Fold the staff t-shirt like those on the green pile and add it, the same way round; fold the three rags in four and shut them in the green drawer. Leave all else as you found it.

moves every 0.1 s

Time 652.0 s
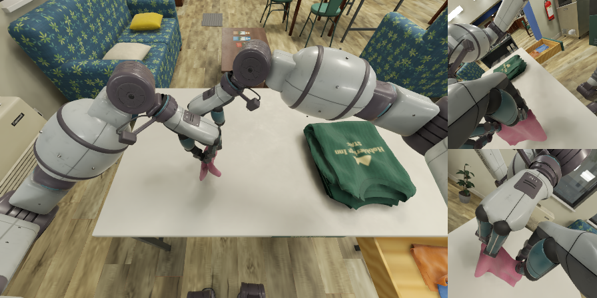C555 R482612345498600500400498500000t522541653i531560654m505559654e615574313 L481611320502600500400502500000t520449653i530438654m505438655e371615278 E500555

B490488497
B488485496
L501500499 B486483495
B483480494
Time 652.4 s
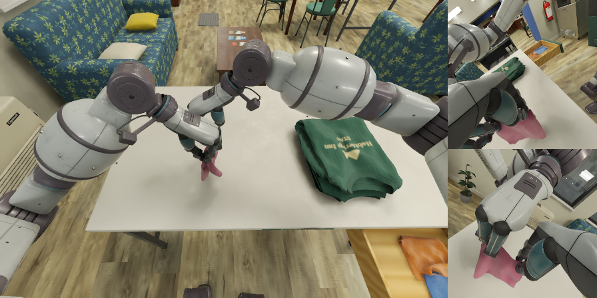C555 R481612345498600500400498500000t522541653i531560654m505559654e614574314 L481612321502600500400502500000t520449653i530438654m505438655e370615278 E500555

B481477493
B479474493
B477472493
B476470492
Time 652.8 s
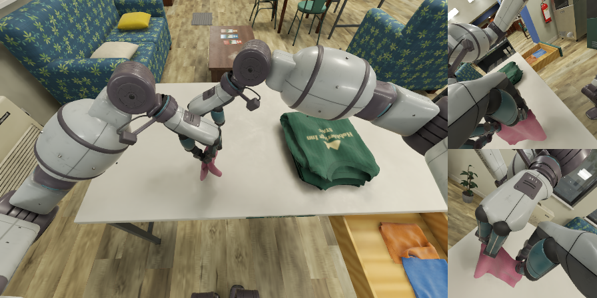C555 R481612345498600500400498500000t522541653i531560654m505559654e613574314 L481612321502600500400502500000t520449653i530438654m505438655e369615278 E500555

B474468491
B473466491
B471465490
B470464490
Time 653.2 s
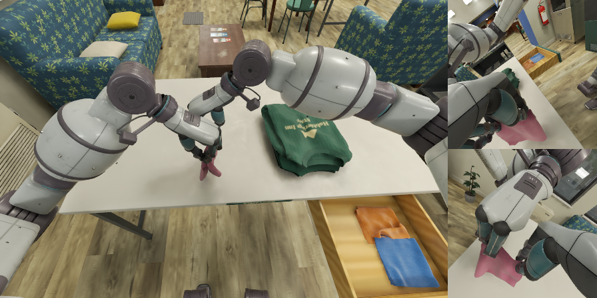C555 R481612345498600500400498500000t522541653i531560654m505559654e613574314 L481612320502600500400502500000t520449653i530438654m505438655e369615278 E500555

B469462489
B469461489
B468461489
B467461489
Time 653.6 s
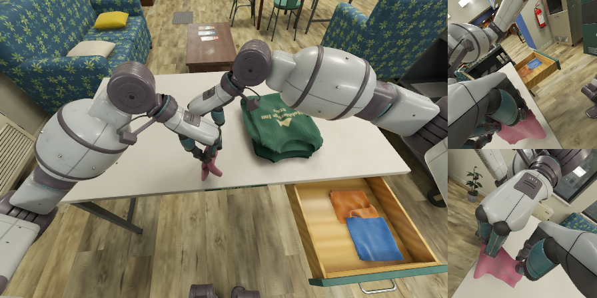C555 R481612345498600500400498500000t522541653i531560654m505559654e612574314 L481612320502600500400502500000t520449653i530438654m505438655e368615279 E500555

B467460489
B468460489
B468461489
B468461489
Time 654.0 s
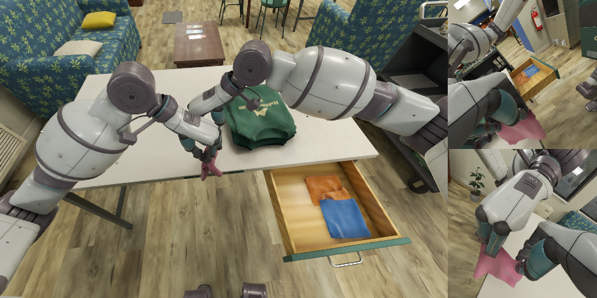C555 R481612345498600500400498500000t522541653i531560654m505559654e612574315 L481612321502600500400502500000t520449653i530438654m505438655e368615279 E500555

B469462490
B470463490
B471464490
B472466491
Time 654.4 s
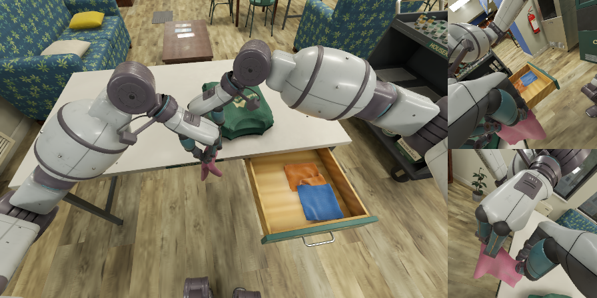C555 R481612345498600500400498500000t522541653i531560654m505559654e613574314 L481612321502600500400502500000t520449653i530438654m505438655e369616279 E500555

B473468491
B475469491
B477471492
B479474493
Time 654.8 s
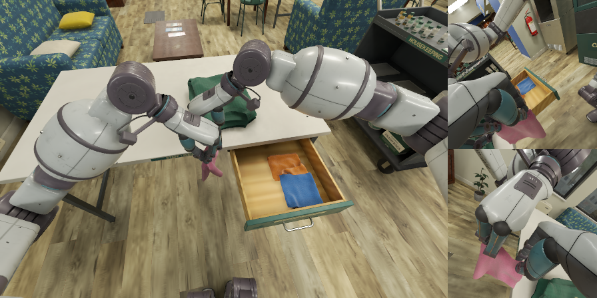C555 R481611345498600500400498500000t522541653i531560654m505559654e613574314 L481612321502600500400502500000t520449653i530438654m505438655e369616279 E500555

B481476494
B483479494
B485482495
B487485496
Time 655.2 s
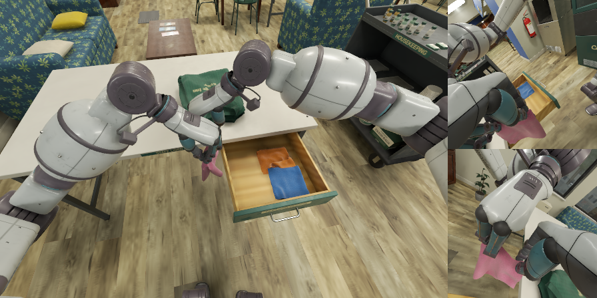C555 R481611345498600500400498500000t522541653i531560654m505559654e614574313 L481612321502600500400502500000t520449653i530438654m505438655e370616278 E500555

B490487497
B492490497
B495493498
B497496499
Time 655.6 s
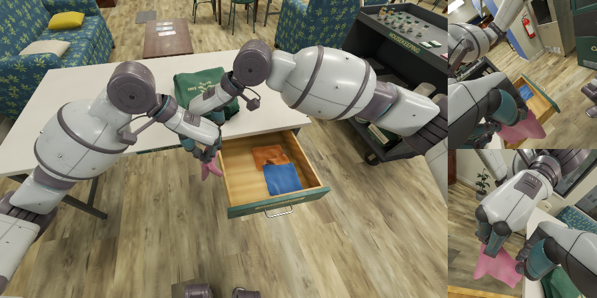C555 R481611345498600500400498500000t522541653i531560654m505559654e615574313 L481612321502600500400502500000t520449653i530438654m505438655e370616278 E500555

hold
hold
hold
hold
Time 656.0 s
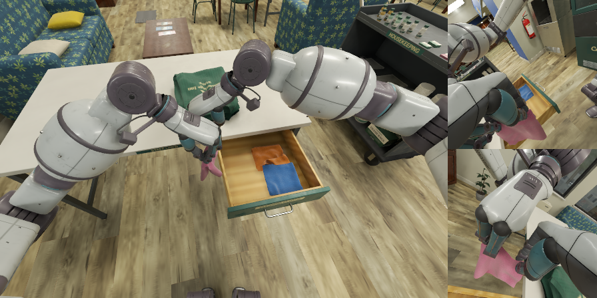C555 R481612345498600500400498500000t522541653i531560654m505559654e615574312 L481612321502600500400502500000t520449653i530438654m505438655e371615277 E500555

hold
hold
hold
hold
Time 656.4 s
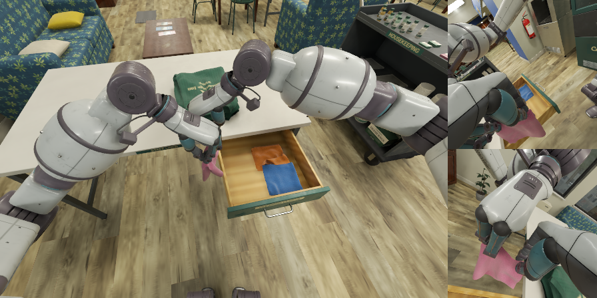C555 R481612345498600500400498500000t522541653i531560654m505559654e615574312 L481612321502600500400502500000t520449653i530438654m505438655e371615278 E500555

hold
hold
hold
R498505497500499500500 L499505497500499500500
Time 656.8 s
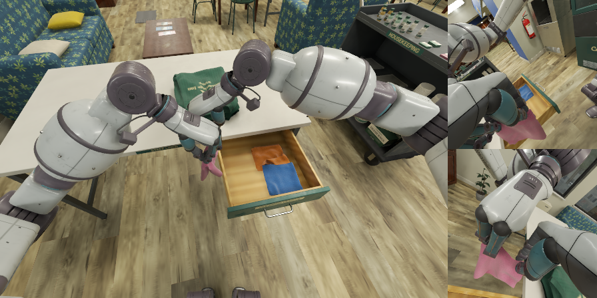C555 R481612345498600500400498500000t522541653i531560654m505559654e615574312 L481612320502600500400502500000t520449653i530438654m505438655e371616278 E500555

R496510493499498500500 L498510494499498500500
R495517490499496500500 L498516490499497500500
R494520489499496500500 L498520489499496500500
R494523489498495500500 L498523489498495500500
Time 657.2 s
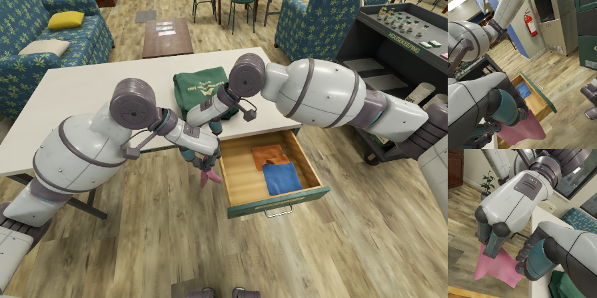C555 R479619340498600498400498495000t522541653i531560654m505559654e614578312 L480619316502600498400502495000t520449653i530438654m505438655e369618271 E500555

R495523490498495500500 L498524491498495499500
R496524492499495500500 L500525492499495499500
R496525492499496500500 L501525493499495500500
R497525493499496500500e496510498 L501525494499496500500
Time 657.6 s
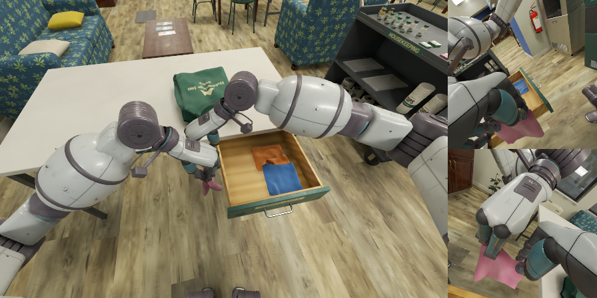C555 R477630337498600496401498488000t522541653i531560654m505559654e611583311 L480630313503600496401502488000t520449653i530438654m505438655e366621262 E500555

R497525494499496500500e496509498 L501525495500496500500
R498526495499496500500e496511497 L502526495500496500500
R498526496499496500500e496512497 L502526496500496500500
R500526497500496500500 L502526497500496500500
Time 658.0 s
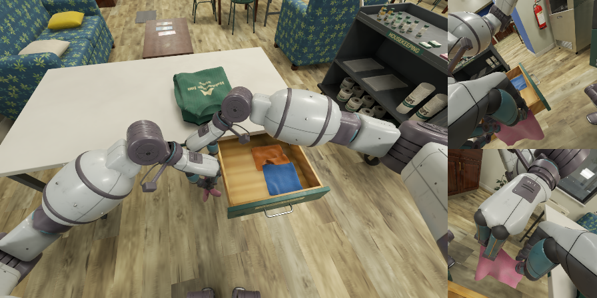C555 R476641335499600495402498482000t522541653i531560654m505559654e610588310 L481641311503600496402502482000t520449653i530438654m505438655e366624254 E500555

R502525498500497500500 L504525499500496500500
R509522500500498500500 L510522501
R516519503 L517519502
R521515504 L521515504
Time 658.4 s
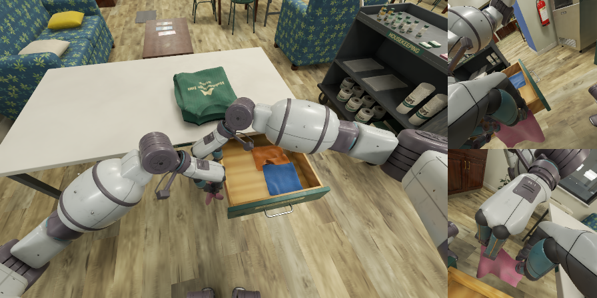C555 R481650335499600495402498479000t522541653i531560654m505559654e611592307 L486650311503600495402502479000t520449653i530438654m505438655e369628251 E500555

R523513504 L523513505500500500500
R523511504 L523511505
R524511505 L523511504e523514506
R524510505 L524509505e524513506
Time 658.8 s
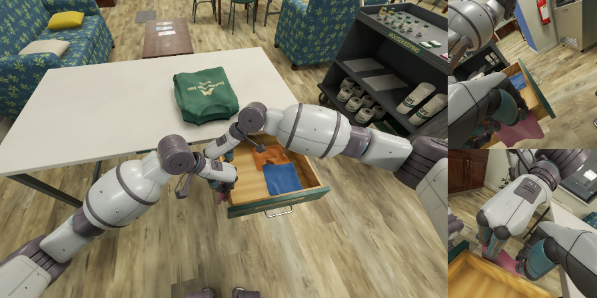C555 R490654337499600495402498479000t522541653i531560654m505559654e617592301 L495655313503600495402502479000t520449653i530438654m505438655e378634254 E500555

R524510505 L525509505e523512508
R524508506 L525508505e522510509
R525508505 L524508505e522510508
R525506505 L524506506
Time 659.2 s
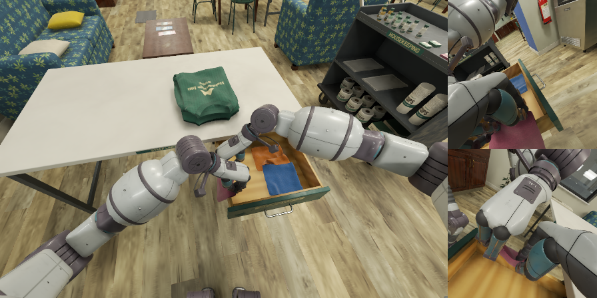C555 R502659339499600495402497480000t522541653i531560654m505559654e624591296 L507659316503600495402502479000t520449653i530438654m505438655e388639258 E500555

R525508505 L525508505
R524509505e511495492 L525509504
R523512505 L523511505
R522514505 L522513505
